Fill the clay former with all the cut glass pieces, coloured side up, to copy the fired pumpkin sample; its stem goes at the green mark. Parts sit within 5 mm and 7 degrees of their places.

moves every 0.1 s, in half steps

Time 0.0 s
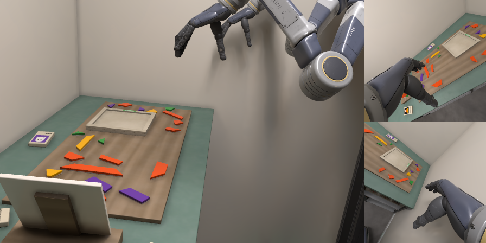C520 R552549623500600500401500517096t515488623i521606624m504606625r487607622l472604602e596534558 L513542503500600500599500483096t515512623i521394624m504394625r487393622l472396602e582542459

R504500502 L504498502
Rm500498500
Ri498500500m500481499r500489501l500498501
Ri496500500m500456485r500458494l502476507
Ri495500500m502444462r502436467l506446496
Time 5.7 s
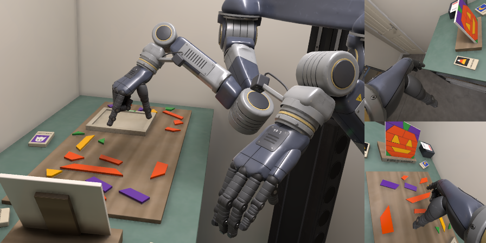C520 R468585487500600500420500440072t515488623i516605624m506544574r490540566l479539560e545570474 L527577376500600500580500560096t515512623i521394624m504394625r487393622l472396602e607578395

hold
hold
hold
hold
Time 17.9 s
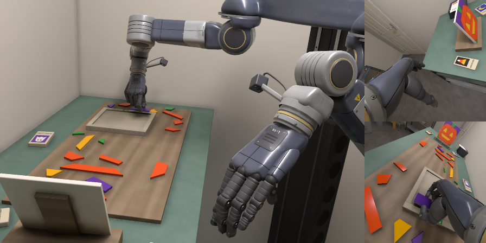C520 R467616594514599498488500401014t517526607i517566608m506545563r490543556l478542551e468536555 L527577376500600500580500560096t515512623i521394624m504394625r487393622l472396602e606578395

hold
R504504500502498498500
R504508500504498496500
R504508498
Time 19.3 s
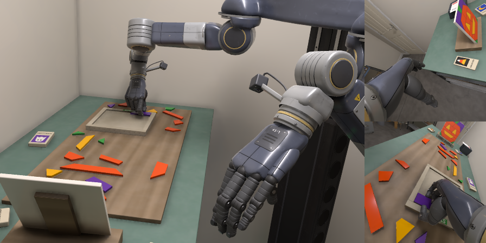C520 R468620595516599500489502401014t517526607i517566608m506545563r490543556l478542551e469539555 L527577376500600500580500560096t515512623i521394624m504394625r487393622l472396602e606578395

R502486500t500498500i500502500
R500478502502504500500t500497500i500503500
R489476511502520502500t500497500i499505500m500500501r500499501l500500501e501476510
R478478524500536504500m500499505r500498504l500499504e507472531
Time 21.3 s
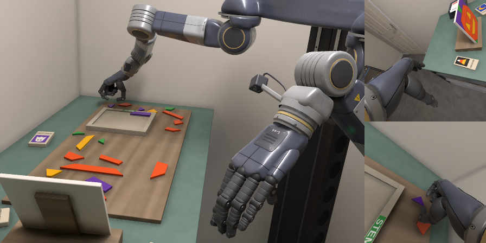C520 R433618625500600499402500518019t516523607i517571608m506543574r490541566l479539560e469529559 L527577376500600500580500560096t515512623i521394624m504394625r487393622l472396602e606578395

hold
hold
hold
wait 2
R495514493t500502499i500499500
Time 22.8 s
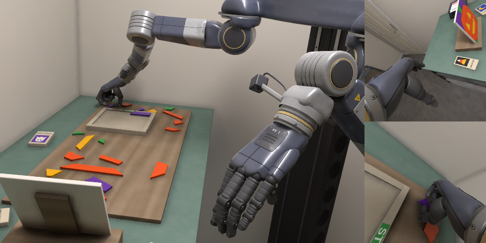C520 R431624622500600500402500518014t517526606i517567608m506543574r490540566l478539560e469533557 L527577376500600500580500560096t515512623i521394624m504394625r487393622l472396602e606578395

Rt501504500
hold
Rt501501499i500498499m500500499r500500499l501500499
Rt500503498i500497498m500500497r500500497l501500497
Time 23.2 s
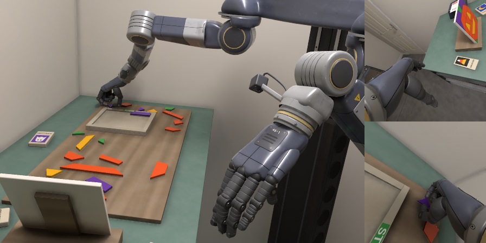C520 R431624622500600500402500518010t517528606i518564608m506543574r490540566l478539560e469533557 L527577376500600500580500560096t515512623i521394624m504394625r487393622l472396602e606578395

hold
R502492500t500504499i501496499m500500497r500500497l501500497
R502484500m500500497r500500497l501500497
R502472498m500500497r500500497e498482496
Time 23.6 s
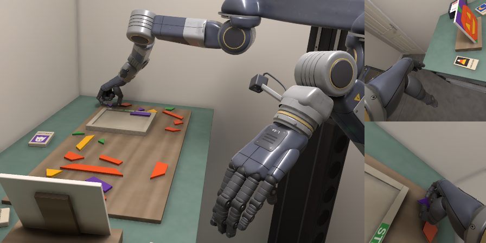C520 R431623622500600500402500518009t518529606i518564608m506543570r490540563l479539556e469532557 L527577376500600500580500560096t515512623i521394624m504394625r487393622l472396602e606578395

R503464494500502500500i500495498m500500497r500500497l500500498e497474488
R504458476500516500500m500500497r500500497l500501498e492464459
R504458454500532500500e489456423
R502466432500546500500m500501498r500501498e493450401
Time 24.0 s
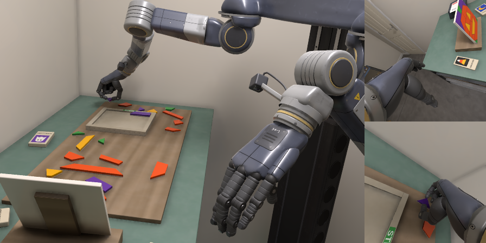C520 R431615617500600500405500530009t518529607i518564608m506543567r491540559l479540553e467525548 L527577376500600500580500560096t515512623i521394624m504394625r487393622l472396602e607578395

R505482418500556500500
R506496414500560498500m500501498l500501499
R507506418500558498500e516488387
R506516434500546500500r499501499e516508409
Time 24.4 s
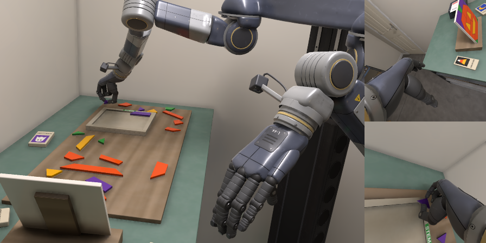C520 R432613599500600500426500567010t518529607i518564608m506544565r491541558l479541552e469518523 L527578376500600500580500560096t515512623i521394624m504394625r487393622l472396602e606578395

R504522454500534500500e511518443
R502516478500518500500e507508470
Re501506494
hold
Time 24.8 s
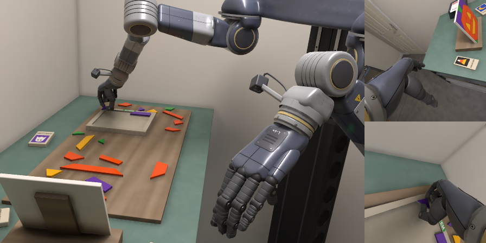C520 R432616593500600500438500578010t518529607i518564608m506544564r490542558l479541552e471520515 L527578376500600500580500560096t515512623i521394624m504394625r487393622l472396602e607578395

R502500500
hold
hold
hold
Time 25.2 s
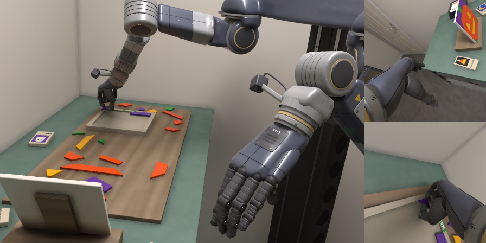C520 R432617593500600500437500578010t518529607i518564608m506544564r490542558l479541552e471521515 L527578376500600500580500560096t515512623i521394624m504394625r487393622l472396602e607578395

hold
R504504502496496500500
R504508502494490499500
R504506502496492502500
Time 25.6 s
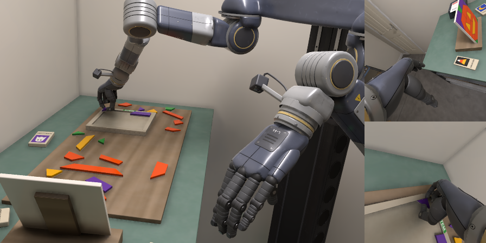C520 R433618593500600498434502575010t518529607i518564608m506544564r490542558l479541552e471522516 L527577376500600500580500560096t515512623i521394624m504394625r487393622l472396602e607578395

R502504500498496502500
R502508500
R502510500
R502508500
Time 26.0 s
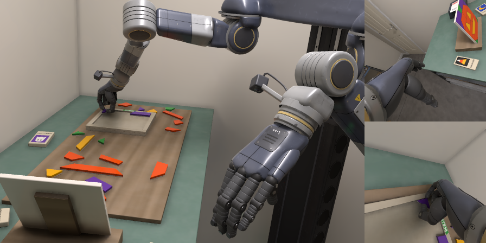C520 R433620593500600497433502575010t518529607i518564608m506544564r490542558l479541552e470524516 L527578376500600500580500560096t515512623i521394624m504394625r487393622l472396602e607578395

R500504502
hold
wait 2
Rt499502499i500498499
R502494500t500499500i500499500
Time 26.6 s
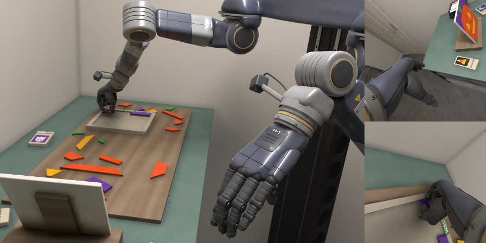C520 R432620593500600497433502575010t518529607i518564608m506544564r490542558l479541552e470525517 L527578376500600500580500560096t515512623i521394624m504394625r487393622l472396602e607578395

R502486500t500498500i500502500
R508478503500502500500t500497501i500503500
R531476513500512500500t500496500i500505500e504472500
R558478525500522500500t499496500i499506500m500499504r500499502l500499502e504472502
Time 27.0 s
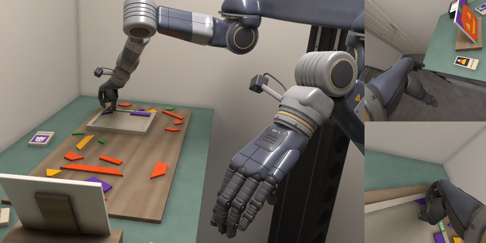C520 R435616594500600497436502577015t517526607i518567608m506544564r490542558l479541552e471521517 L527578376500600500580500560096t515512623i521394624m504394625r487393622l472396602e607578395

R579484535500530500500m500500506r500497503e501484506
R589490542502534500500m500500506r500499506l500499505e499488510
R593494543502536498500m500500506e497494512
R595498541500536498500l501499504e495498516
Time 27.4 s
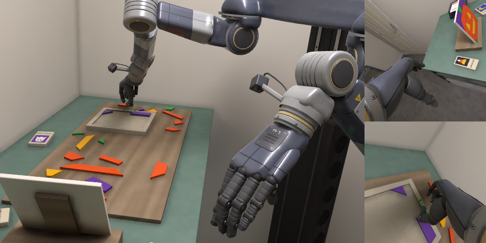C520 R453614603499600498457501590019t516523607i517571608m506544571r490540563l478540557e471518518 L527577376500600500580500560096t515512623i521394624m504394625r487393622l472396602e606578395

R594500543500536498500r500500502e494500526
R594500545502536500500m500500501r500500502l500500502e493502533
R594502543502536500500m500500501r500500502e493502537
R595504541500536498500l500500501e492504541
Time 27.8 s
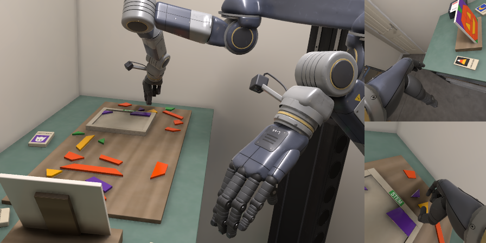C520 R473614612499600499483501599019t516523607i517571608m506544574r490540565l478539559e469519525 L527578376500600500580500560096t515512623i521394624m504394625r487393622l472396602e606578395

R593508543500536498500e493510552
R589512542502534498500t500500499e493514552
R573520533500528498500
R554522523500520500500
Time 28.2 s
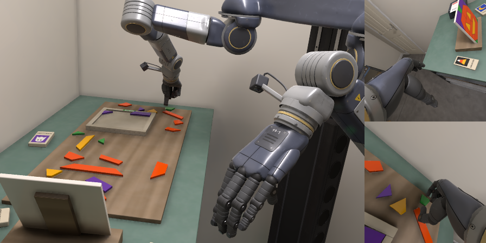C520 R491617621500600499508501600019t516523606i517571608m506544574r490540566l478539560e467523537 L527577376500600500580500560096t515512623i521394624m504394625r487393622l472396602e606578395

R529514511500512500500
hold
R500498500
hold
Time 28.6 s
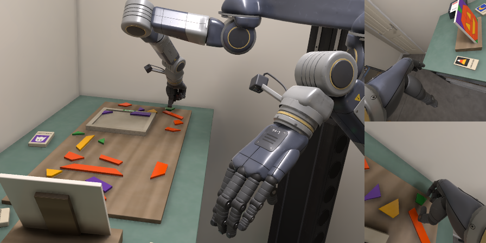C520 R494619623500600499514501599019t516523606i517571608m506544574r490540566l478539560e467524539 L527578376500600500580500560096t515512623i521394624m504394625r487393622l472396602e606578395

hold
hold
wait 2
R495510508502498500500
R489522513
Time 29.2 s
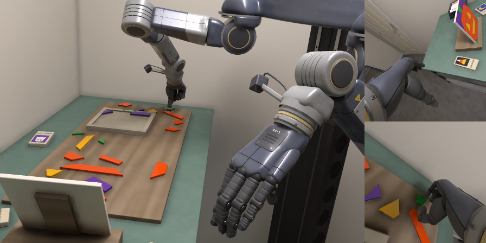C520 R494619623500600500513500599019t516523606i517571608m506544574r490540566l478539560e467526539 L527577376500600500580500560096t515512623i521394624m504394625r487393622l472396602e606578395

R489524511
R495520506
R502512502
hold
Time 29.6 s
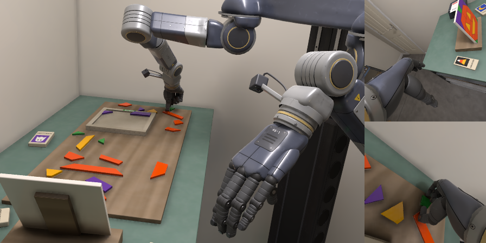C520 R492624625500600500513500599019t516523606i517571608m506544574r490540566l478539560e467529540 L527577376500600500580500560096t515512623i521394624m504394625r487393622l472396602e606578395

hold
Rt501500501
Rt501503501i501495500
Rt501504501
Rt501504500i501495499
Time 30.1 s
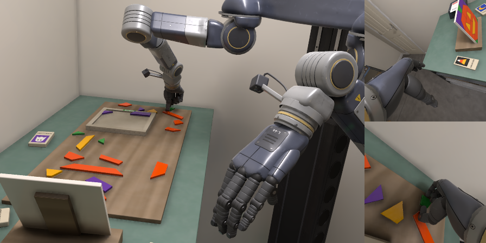C520 R492624625500600500513500599015t517525606i517567608m506544574r490540566l478539560e467529540 L527578376500600500580500560096t515512623i521394624m504394625r487393622l472396602e606578395

Rt501503500i501495500
Rt500499499i500499499
Rt500501499i500497499m500500499r500500499l501500499
R500502500t500504498i500495497m500500497r500500497l501500497
Rt501505499i501494498
Rt501506498i501493497m500500497r500500497
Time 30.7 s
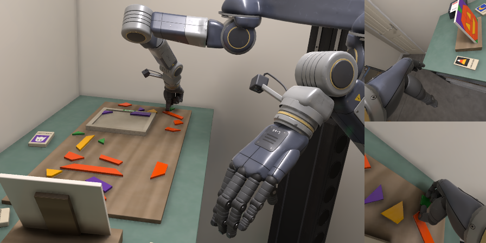C520 R492624625500600500513500599014t517526606i517566608m506544572r490540564l479539557e467529540 L527578376500600500580500560096t515512623i521394624m504394625r487393622l472396602e606578395

Rm500500497r500500497l501501497e499522484
Rm500500497e501546470
Rm500500497r500500497e503560462
Rm500500497r500501497l500500498e508568459
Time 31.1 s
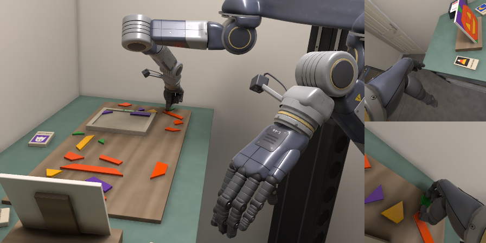C520 R492624625500600500513500599014t517526606i517566608m506544568r490540561l479540555e467537535 L527578376500600500580500560096t515512623i521394624m504394625r487393622l472396602e606578395

Re514576459
Rm500500497r500501497l500500498e518574461
R502500502e523578464
Re529580469
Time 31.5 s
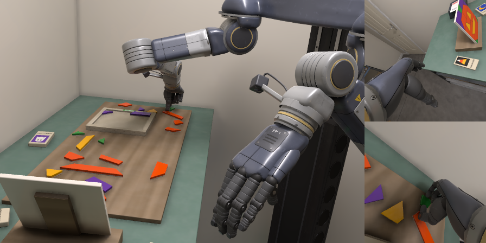C520 R492624625500600500513500599014t517526607i517566608m506544565r490541557l479540552e471553527 L527578376500600500580500560096t515512623i521394624m504394625r487393622l472396602e606578395

Rm500501498r500501499l500501499e535580473
Rt500505498i501493498e540578478
Re546576482
Rr499501499l500501499e549574486
